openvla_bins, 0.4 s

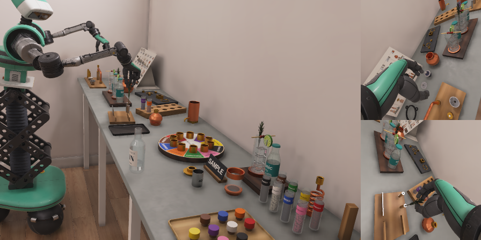R -270 -186 1791, -7 95 30, 41 -25 88, 16, tips 15 32 124, 24 62 125, 6 62 125, -10 40 64, -21 40 57. L -558 -474 2429, -7 95 29, -96 -14 23, 52, tips 15 -13 124, 24 -80 125, 6 -80 125, -10 -40 66, -21 -39 59. Base. Camera 568, 7 -95 -30

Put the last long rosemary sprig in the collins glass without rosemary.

128 127 127 128 128 128 1 128 128 128 128 127 127 128 127 127 128 128 126 128 128 127 128 128 128 128 128 128 138 128 128 128 128 128 128 128 128 128 128 128 128 128 128 128 128 128 128
